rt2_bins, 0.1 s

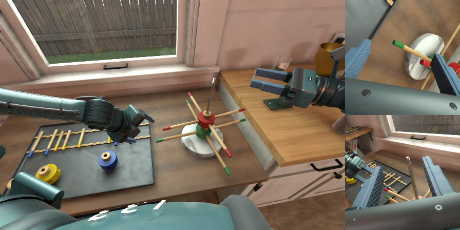R 543 -55 376, 19 98 -7, 98 -19 0, 56. L 407 262 171, 54 -13 -83, 71 -46 53, 88. Base. Head 21 45. Camera 105 29 612, 66 25 -71, 36 -93 0

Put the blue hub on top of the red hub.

0 128 128 128 128 128 128 124 126 131 125 131 123 120 52 128 128 128 128 128
